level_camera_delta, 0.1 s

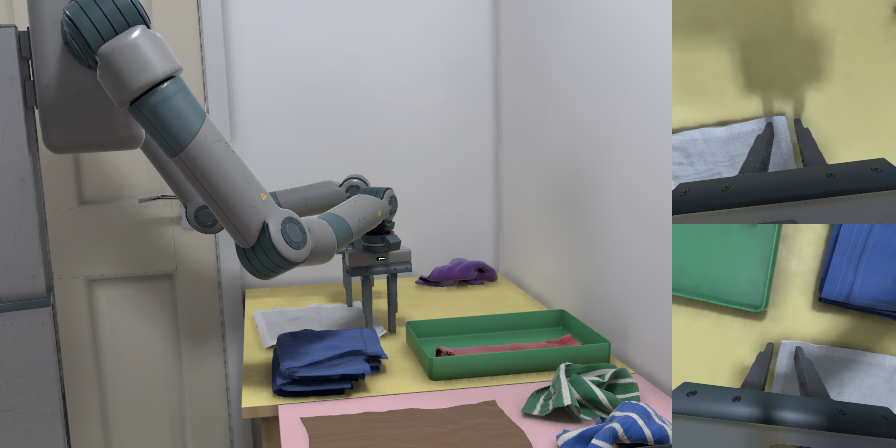R 69 490 1538, 0 100 0, -99 0 -17, 36. L 31 488 1752, 0 100 0, 99 0 17, 36. Base. Camera 1267, -1 17 99, 100 5 0

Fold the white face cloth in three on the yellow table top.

R500503500500500500500 L500502500 B500500500
